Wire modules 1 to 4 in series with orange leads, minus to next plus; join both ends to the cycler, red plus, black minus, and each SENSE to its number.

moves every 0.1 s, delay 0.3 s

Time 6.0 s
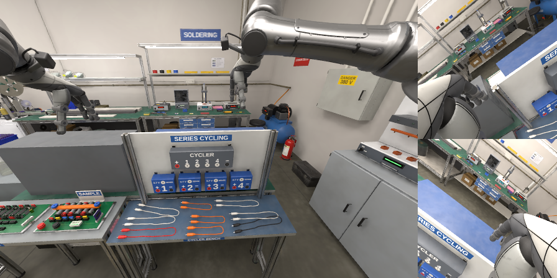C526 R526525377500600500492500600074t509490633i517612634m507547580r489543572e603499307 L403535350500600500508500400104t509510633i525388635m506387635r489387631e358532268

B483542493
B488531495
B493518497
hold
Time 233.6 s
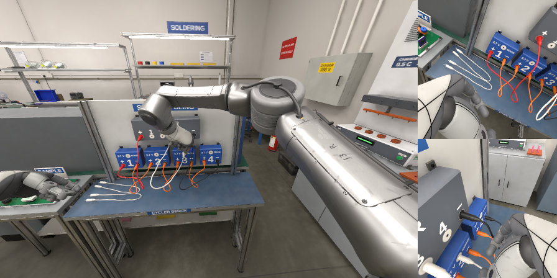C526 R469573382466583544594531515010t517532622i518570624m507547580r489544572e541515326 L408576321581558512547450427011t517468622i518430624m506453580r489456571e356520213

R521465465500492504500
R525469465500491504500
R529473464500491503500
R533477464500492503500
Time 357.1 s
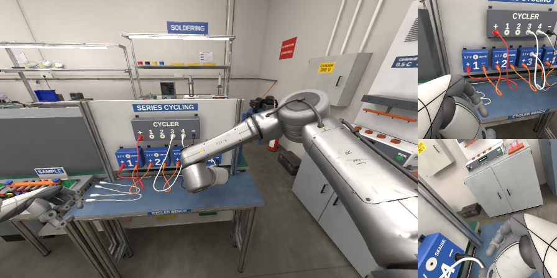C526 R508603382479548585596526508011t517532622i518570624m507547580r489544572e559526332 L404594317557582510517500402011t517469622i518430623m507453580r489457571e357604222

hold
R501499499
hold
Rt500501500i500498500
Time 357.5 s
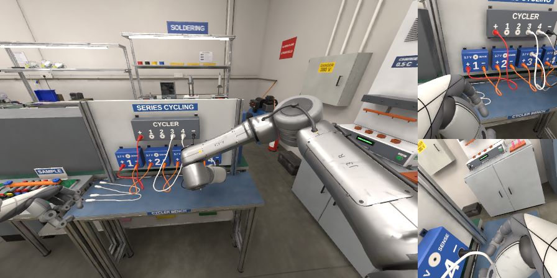C526 R507605385480549585596526508011t517532622i518570624m507547580r489544572e558528332 L404594317557582510517500402011t517469622i518430623m507453580r489457571e357604221

R502499497t501505500i501495500
R504498496
R503498497t501505500i501495500
Rt501505500i500495500
Ri500495500
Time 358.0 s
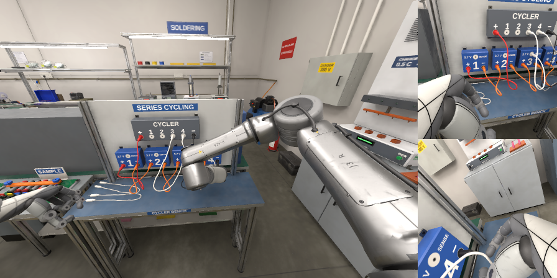C526 R507605385480549585596526508007t517534622i518567624m507547580r489544572e559527332 L404594317557582510517500402011t517469622i518430623m507453580r489457571e357604221

R501499499t501505500i500495500
Rt501505500i501495500
Ri501495499
Rt501505500i501494499
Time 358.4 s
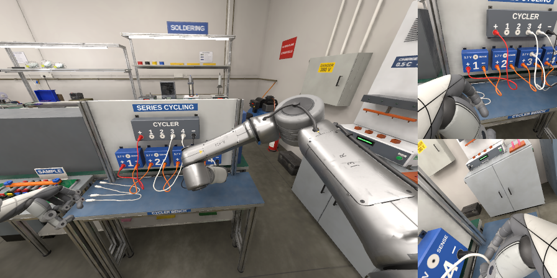C526 R508605385480549585596526508000t518540622i519562624m507547580r489544572e559527332 L404594317557582510517500402011t517469622i518430623m507453580r489457571e357604221

R501498499t501505500
R500492501t500502500i500497499
R499485503t501507497i501493496m500500499r500500499
R498478504t501513494i502487492m500500497r500500497
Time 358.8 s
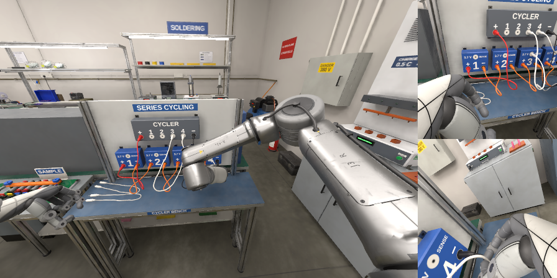C526 R508605384480549585596526508000t518543623i520558625m507547580r489544572e559527332 L404594317557582510517500402011t517469622i518430623m507453580r489457571e357604221

R498472505t502517492i503483490m500500496
R499469505t502517493r500500497
R499467505t502516493m500500497r500500497
R499466504t501514494m500500497r500500497
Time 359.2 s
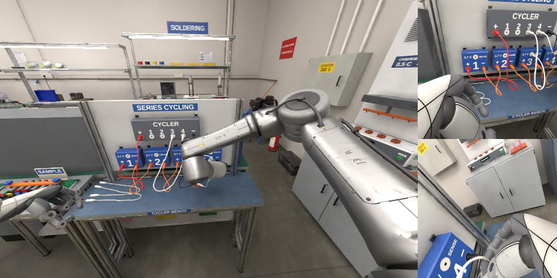C526 R507598386480549585596526508000t519544622i519558624m507547578r489544570e560524331 L404594317557582510517500402011t517469622i518430623m507453580r489457571e357604221

R499465503t501513494i502487492m500500497r500500497
R499466502t501514494m500500497r500501497
R500466503t501514494m500500497r500501497
R501466502t501514494m500500497r500501497
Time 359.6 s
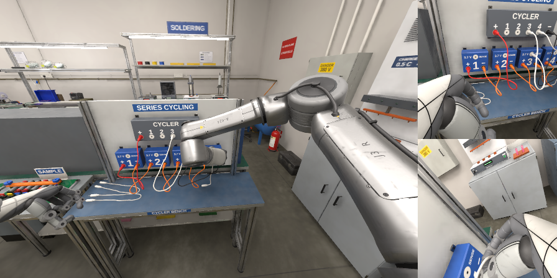C526 R506582389480549585596526508000t519546622i520555623m507547573r489544566e562514327 L404594317557582510517500402011t517469622i518430623m507453580r489457571e357604221

R500466501t501514494m500500497r500501497
R500466501t501514494m500501498
R501467501t501514494m500501498r500501498
R501468500t501514494m500501499r500501499
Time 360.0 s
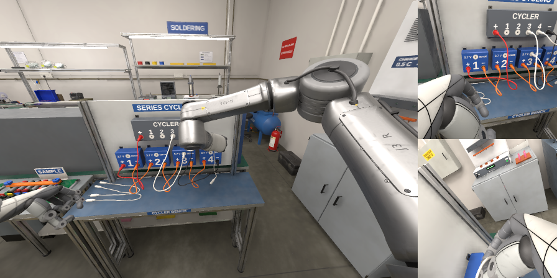C526 R505567390480549585596526508000t519546622i520556624m507547570r489545562e564507324 L404594317557582510517500402011t517469622i518430623m507453580r489457571e357604221

R501470500t501514494e499486491
R501475500t501514494
R501481499t501514494
R501489499t501514494
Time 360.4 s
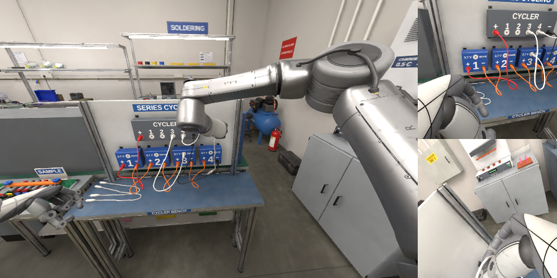C526 R505555390480549585596526508000t519546622i520556624m507548568r489546560e566502321 L404594317557582510517500402011t517469622i518430623m507453580r489457571e357604221

Rt501514494
Rt501514494
Rt501514494
Rt501514494
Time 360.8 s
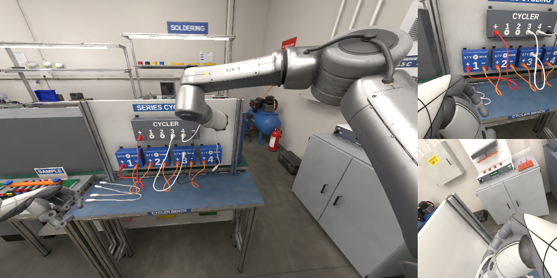C526 R505548391480549585596526508000t519546622i520556624m507548568r489547560e566498318 L404593317557582510517500402011t517469622i518430623m507453580r489457571e357604222

Rt501514494
R502499498t501514494
Rt501514494
Rt501514494
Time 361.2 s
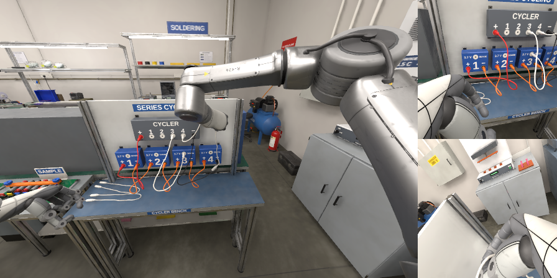C526 R505548391480549585596526508000t519546622i520556624m507548568r489547560e566498318 L404593317557582510517500402011t517469622i518430623m507453580r489457571e357604222

Rt501514494
Rt501514494
Rt501514494
Rt501514494
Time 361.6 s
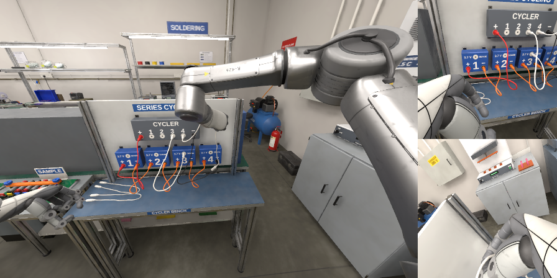C526 R505548390480549585596526508000t519546622i520556624m507548568r489547560e566498318 L404593317557582510517500402011t517469622i518430623m507453580r489457571e357604222

R502499495t501514494
R502498487t501514494
R501497479t501514494
R501498471t501514494
R500500467t501514494
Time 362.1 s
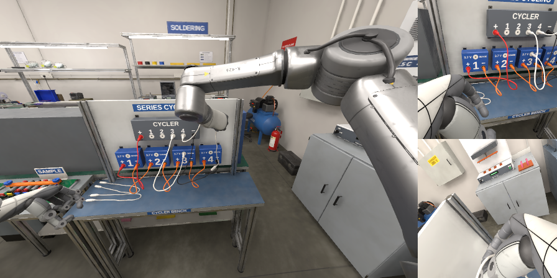C526 R505548390480549585596526508000t519546622i520556624m507548568r489547560e566498318 L404594317557582510517500402011t517469622i518430623m507453580r489457571e357604221

R499502465t501514494
R497505464t501514494
R496509465t501514494e488489493
R495514466t501514494e483487491
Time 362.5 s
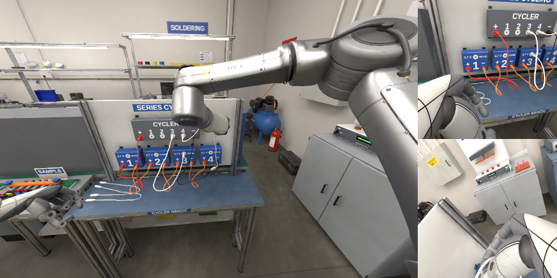C526 R505548377479548585596526508000t519546622i520556624m507548568r489547560e567494315 L404593317557582510517500402011t517469622i518430623m507453580r489457571e357604222

R494517468t501514494e480492495
R493521472t501514494e476494496
R492525476t501514494e474498498
R492528479t501514494
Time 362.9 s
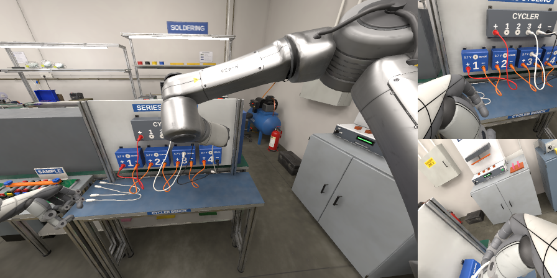C526 R503552364479548585596526508000t519546622i520556624m507548568r489547560e563490313 L404593317557582510517500402011t517469622i518430623m507453580r489457571e357604222

R492529484t501514494
R491531488t501514494
R491533491t501514494
R491534493t501514494
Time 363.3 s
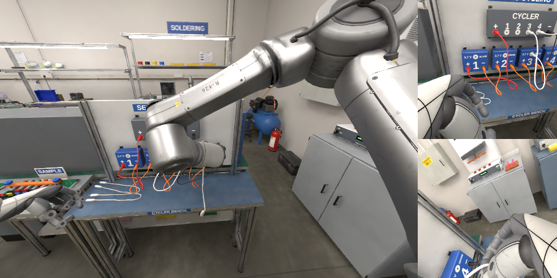C526 R499565352480548585596526508000t519546622i520556624m507548568r489547560e550491314 L404593317557582510517500402011t517469622i518430623m507453580r489457571e357604222

R492534496t501514494
R492534499t501514494
R493534501t501514494
R493534502t501514494
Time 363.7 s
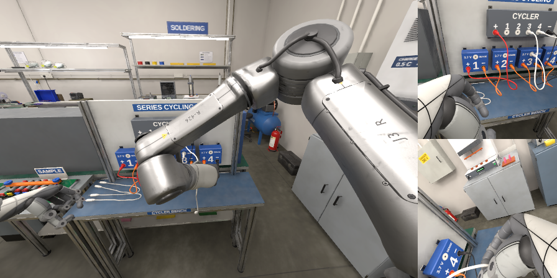C526 R494580349480548585596526508000t519546622i520556624m507548568r489547560e540501318 L404593317557582510517500402011t517469622i518430623m507453580r489457571e357604222

R493534504t501514494e481525507
R493533505t501514494
R495531506t501514494
R496526506t501514494
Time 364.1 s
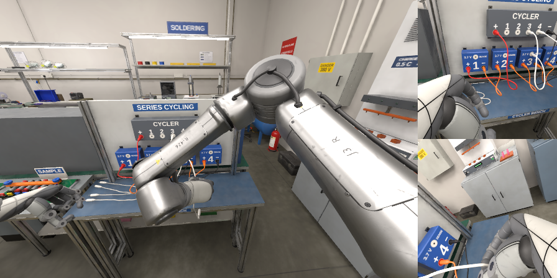C526 R491593350480548585596526508000t519546622i520556624m507548568r489547560e534510322 L404593317557582510517500402011t517469622i518430623m507453580r489457571e357604222

R497520505t501514494
R499513503t501514494
R500505501t501514494
Rt501514494
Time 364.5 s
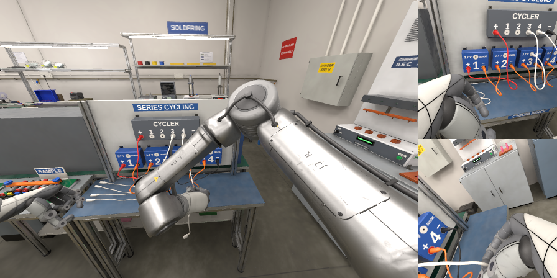C526 R488608353480548585596526508000t519546622i520556624m507548568r489547560e527522325 L404593317557582510517500402011t517469622i518430623m507453580r489457571e357604222

Rt501514494
Rt501514494
Rt501514494
Rt501514494
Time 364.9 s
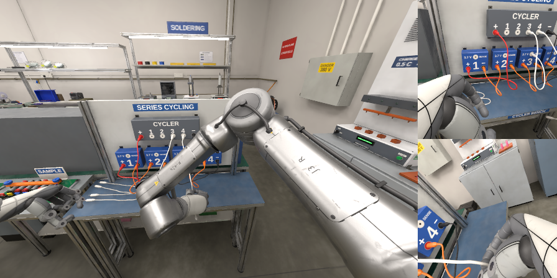C526 R487611354480548585596526508000t519546622i520556624m507548568r489547560e526523325 L404593317557582510517500402011t517469622i518430623m507453580r489457571e357604222

Rt501514494
Rt501514494
Rt501514494
Rt501514494
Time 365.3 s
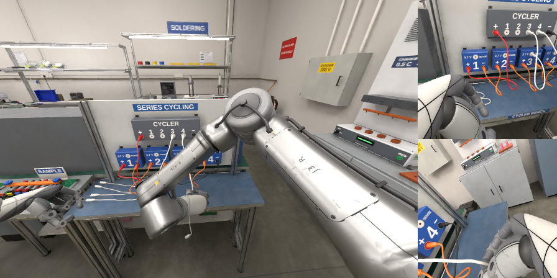C526 R487611354480549585596526508000t519546622i520556624m507548568r489547560e527523325 L404593317557582510517500402011t517469622i518430623m507453580r489457571e357604222

Rt501514494
Rt501514494
Rt501514494
Rt501514494
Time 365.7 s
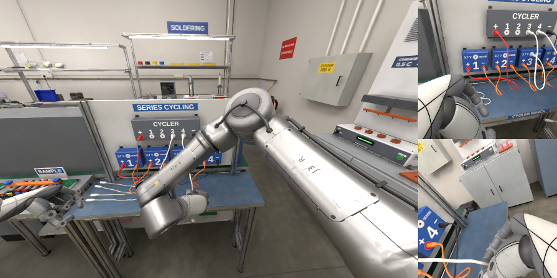C526 R487611354480549585596526508000t519546622i520556624m507548568r489547560e527523325 L404593317557582510517500402011t517469622i518430623m507453580r489457571e357604222

Rt501514494
Rt501514494
Rt501514494
Rt501514494
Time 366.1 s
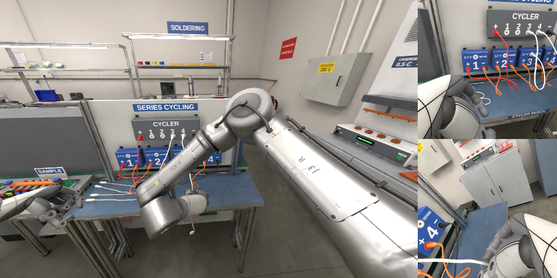C526 R487611354480549585596526508000t519546622i520556624m507548568r489547560e527523325 L404593317557582510517500402011t517469622i518430623m507453580r489457571e357604222

Rt501514494
Rt501514494
R501501499t501513494i503487492r500500501
R501504499t500504497i501496496m500499503r500499504
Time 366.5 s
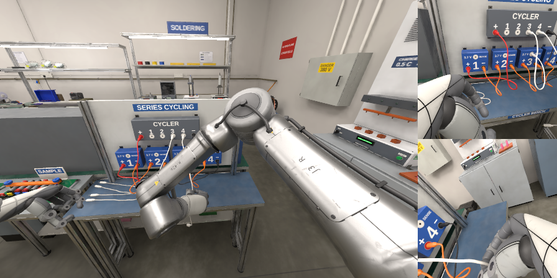C526 R487611354480549585596526508000t519546622i520556624m507548568r489547560e527523325 L404593317557582510517500402011t517469622i518430623m507453580r489457571e357604222

R501507499t498491499i499508499m500499508r500497507
R501508499t497485500i498514500r500498506
R501507499t497485501i498513501r500499506
R501505498t498488501m500500502r500499505
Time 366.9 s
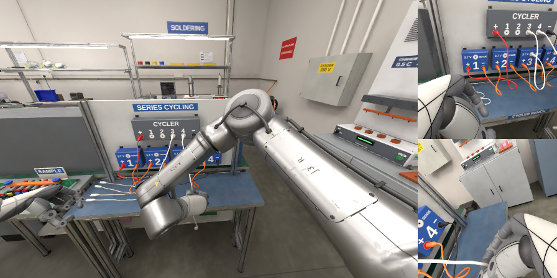C526 R487612354480549585596526508000t519546622i520556624m507548568r489546561e526524325 L404593317557582510517500402011t517469622i518430623m507453580r489457571e357604222

R502504496t499493500m500500502
R502501494t499496500m500500502r500500502
R503499491499500500500m500500502
R505498486496500502500t500501501m500500502
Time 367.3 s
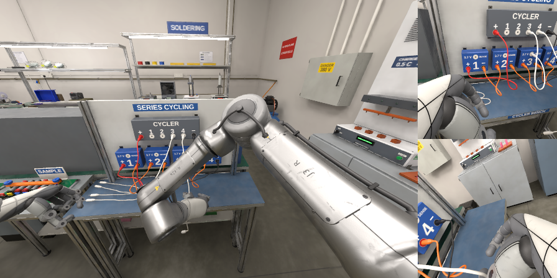C526 R487615354480549585596526508013t516530622i518570624m507547576r489544570e525526326 L404593317557582510517500402011t517469622i518430623m507453580r489457571e357604222

R508497481492499504500m500500502
R511498477488499506500t500503500m500500502
R513500476485499507500t500503500
R515502476484499508500t501503500
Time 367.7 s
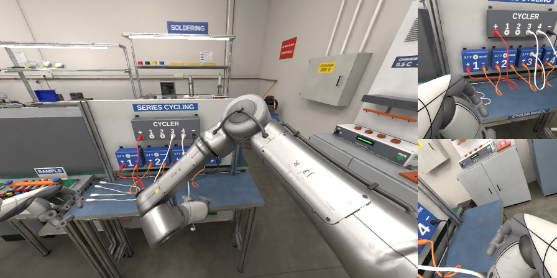C526 R488616350479551584596527507017t516526622i518571624m507547578r489544572e526526326 L404593317557582510517500402011t517469622i518430623m507453580r489457571e357604222

R514503480486499507500t500503500
R508502489
hold
hold
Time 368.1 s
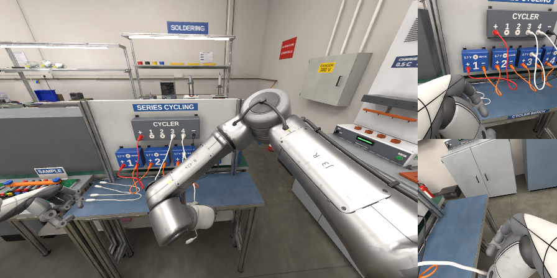C526 R494617338471566570592540501013t516530623i518571624m507547580r489544572e542523330 L404593317557582510517500402011t517469622i518430623m507453580r489457571e357604222

hold
hold
hold
R502499500
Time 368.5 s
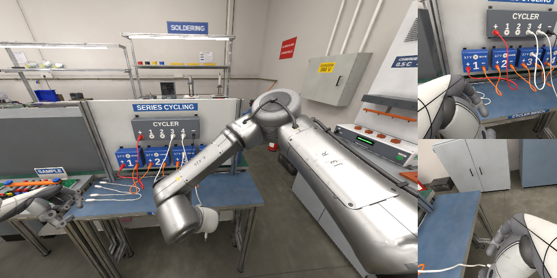C526 R495617337470568567591541500012t516531623i518571624m507547580r489544572e543524330 L404593317557582510517500402011t517469622i518430623m507453580r489457571e357604222

hold
hold
hold
hold
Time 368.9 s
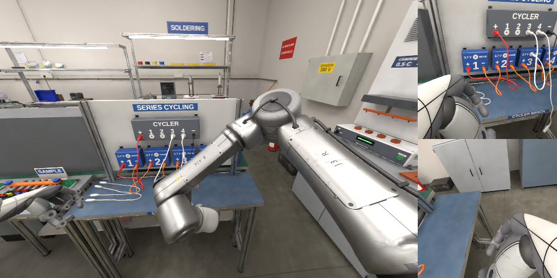C526 R495617337470568567591541500012t516531623i518571624m507547580r489544572e543524330 L404593317557582510517500402011t517469622i518430623m507453580r489457571e357604222

hold
hold
hold
hold
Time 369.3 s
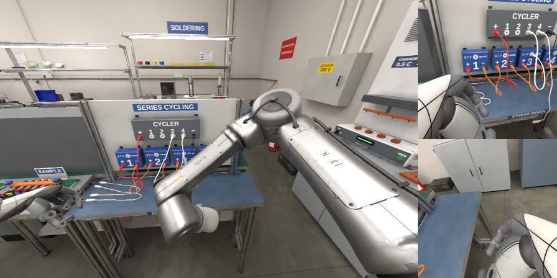C526 R495617337470568567591541500012t516531623i518571624m507547580r489544572e543524330 L404593317557582510517500402011t517469622i518430623m507453580r489457571e357604222

hold
hold
hold
hold
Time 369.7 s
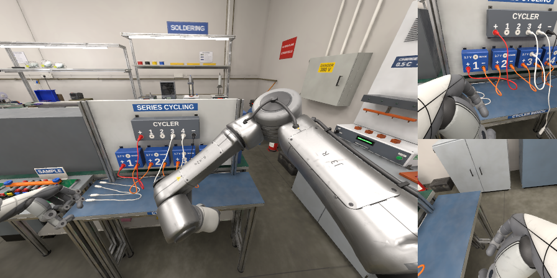C526 R495617337470568567591541500012t516531623i518571624m507547580r489544572e543524330 L404593317557582510517500402011t517469622i518430623m507453580r489457571e357604222

hold
hold
hold
hold
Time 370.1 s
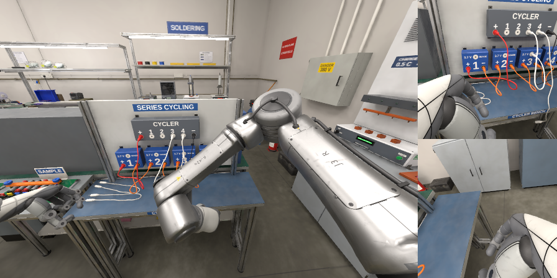C526 R495617337470568567591541500012t516531623i518571624m507547580r489544572e543524330 L404593317557582510517500402011t517469622i518430623m507453580r489457571e357604222

hold
hold
hold
hold
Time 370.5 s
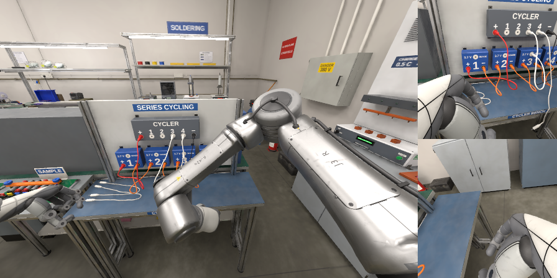C526 R495617337470568567591541500012t516531623i518571624m507547580r489544572e543524330 L404593317557582510517500402011t517469622i518430623m507453580r489457571e357604222

hold
hold
hold
hold
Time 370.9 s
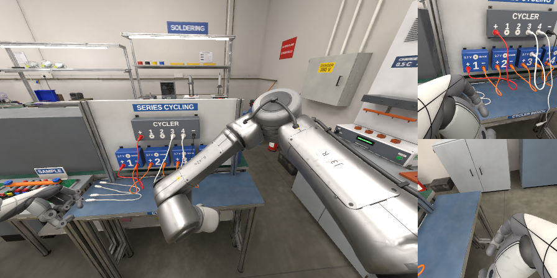C526 R495617337470568567591541500012t516531623i518571624m507547580r489544572e543524330 L404593317557582510517500402011t517469622i518430623m507453580r489457571e357604222

hold
hold
hold
hold
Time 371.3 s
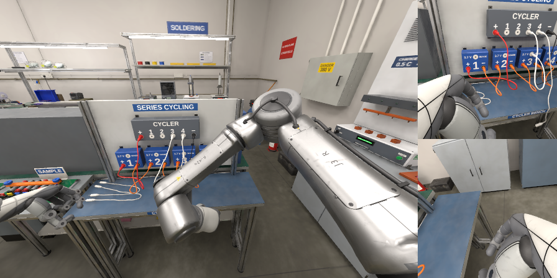C526 R495617337470568567591541500012t516531623i518571624m507547580r489544572e543524330 L404593317557582510517500402011t517469622i518430623m507453580r489457571e357604222

hold
hold
hold
hold
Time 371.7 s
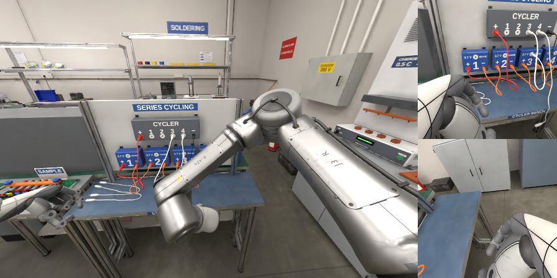C526 R495617337470568567591541500012t516531623i518571624m507547580r489544572e543524330 L404593317557582510517500402011t517469622i518430623m507453580r489457571e357604222

R502506498496502507500
R503512496492505513500
R504515496490506515500
R504515496490505516500
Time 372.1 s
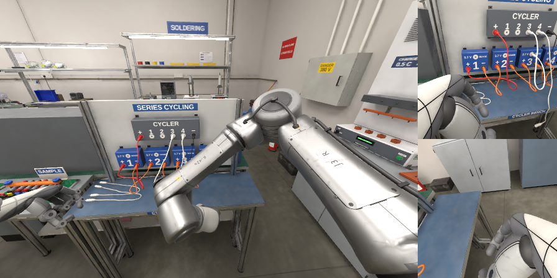C526 R495617337469568567591542499012t516531623i518571624m507547580r489544572e546525331 L404593317557582510517500402011t517469622i518430623m507453580r489457571e357604222

R503515497490505516500e533516504
R502515498491505515500e532516503
R502515499491505515500
R502515499490505516500
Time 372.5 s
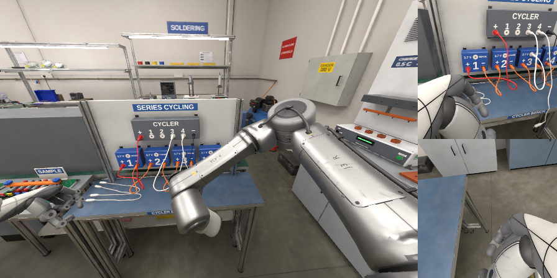C526 R495624335460569561580558486012t516531623i518571624m507547580r489544572e557530333 L404593317557582510517500402011t517469622i518430623m507453580r489457571e357604222

R502515500490505516500
R502515501491505515500
R501515501491505515500
R500515501491505516500
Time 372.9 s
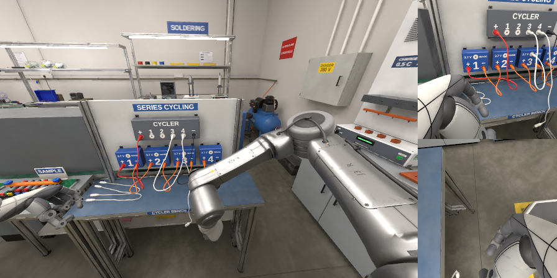C526 R495630335449567555563572471012t516531623i518571624m507547580r489544572e572539334 L404593317557582510517500402011t517469622i518430623m507453580r489457571e357604222

R501516501490505516500
R501516502490505516500
R500516503491505516500
R500516502491505516500e526528488
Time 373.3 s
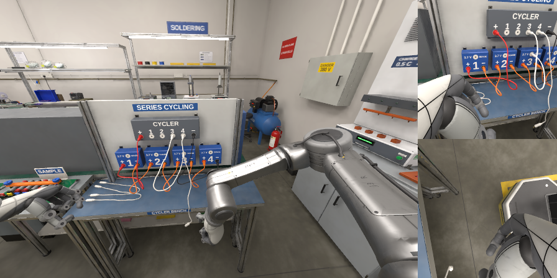C526 R494638335438560550539579453012t516531623i518571624m507547580r489544572e590553331 L404593317557582510517500402011t517469622i518430623m507453580r489457571e357604222

R499515502491505516500e523529487
R499515503491505516500e523533485
R499516504491505516500
R499516504491505516500
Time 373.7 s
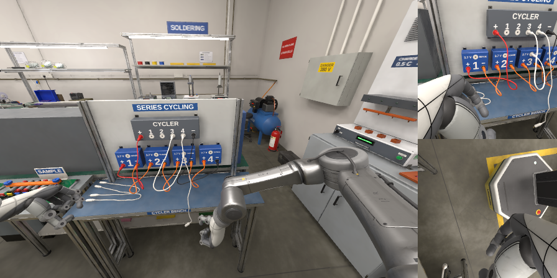C526 R494644337430553547519578441012t516531623i518571624m507547580r489544572e598562327 L404593317557582510517500402011t517469622i518430623m507453580r489457571e357604222

R498515504491505516500
R498515504491505516500
R497515504491505516500
R497515504491506516500
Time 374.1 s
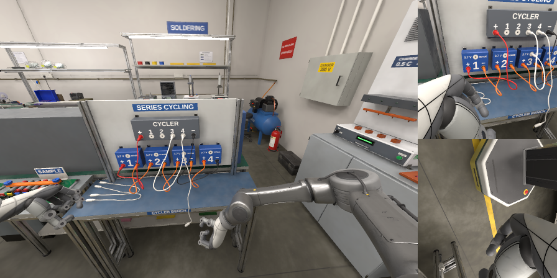C526 R492651339423543547496571429012t516531623i518571624m507547580r489544572e607577320 L404593317557582510517500402011t517469622i518430623m507453580r489457571e357604222

R497515505491506517500
R496514505491506517500
R495514505492506516500
R495514506492506516500
